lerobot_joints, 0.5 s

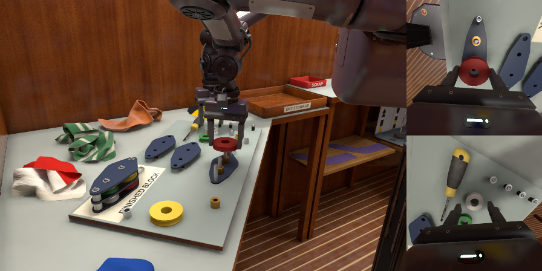R joints 103 45 -126 97 -63 6 20, 491 -256 61, 0 0 -100, -86 -51 0, 62. L joints 97 7 -109 100 -70 3 93, 389 -31 83, 0 0 -100, 100 0 0, 69. Torso joints 732. Base. Camera 223 736 416, 27 -89 -37, -96 -29 0
{"right_j1.pos": 103.5, "right_j2.pos": 44.7, "right_j3.pos": -125.8, "right_j4.pos": 96.7, "right_j5.pos": -62.6, "right_j6.pos": 6.4, "right_j7.pos": 20.1, "right_grip.pos": 56, "left_j1.pos": 97.0, "left_j2.pos": 6.8, "left_j3.pos": -109.4, "left_j4.pos": 100.4, "left_j5.pos": -70.3, "left_j6.pos": 3.4, "left_j7.pos": 93.1, "left_grip.pos": 63, "t1.pos": 731.5, "forward.pos": 0.0, "left.pos": 0.0, "turn_left.pos": 0.0}

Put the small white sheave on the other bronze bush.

{"right_j1.pos": 99.4, "right_j2.pos": 43.5, "right_j3.pos": -126.4, "right_j4.pos": 94.1, "right_j5.pos": -59.6, "right_j6.pos": 4.7, "right_j7.pos": 19.3, "right_grip.pos": 56, "left_j1.pos": 93.3, "left_j2.pos": 5.4, "left_j3.pos": -112.0, "left_j4.pos": 97.6, "left_j5.pos": -67.8, "left_j6.pos": 0.3, "left_j7.pos": 91.7, "left_grip.pos": 52, "t1.pos": 731.5, "forward.pos": -0.1, "left.pos": 0.0, "turn_left.pos": 0.0}
